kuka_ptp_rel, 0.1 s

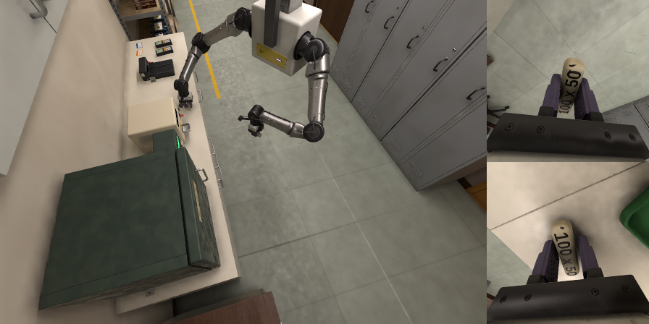R joints 29 57 -53 87 61 -72 -24, 457 -439 86, 0 0 -100, 74 -67 0, 31. L joints 40 37 -77 119 46 -92 -3, 342 122 135, 0 0 -100, -98 -18 0, 23. Torso joints 433. Base. Camera 940 645 1161, -33 -37 -87, -69 72 -4

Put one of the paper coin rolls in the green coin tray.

R: GRIP(0.0)
L: GRIP(0.2)
